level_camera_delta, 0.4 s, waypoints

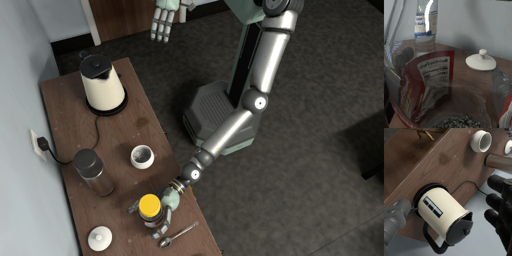R -71 693 797, -19 82 -54, -9 -57 -82, 90, tips 0 -54 145, 23 53 147, 0 53 147, -23 53 147. L -109 953 187, -66 5 -75, -75 2 66, 100, tips 0 65 145, 23 -53 147, 0 -53 147, -23 -52 147. Camera 1009, 5 86 51, 100 -5 0

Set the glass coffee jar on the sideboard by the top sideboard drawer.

R500500500500500500501t500500500i500500500m500500500r500500500 L500500500500500500509t500504500i500494500m500494500r500494500
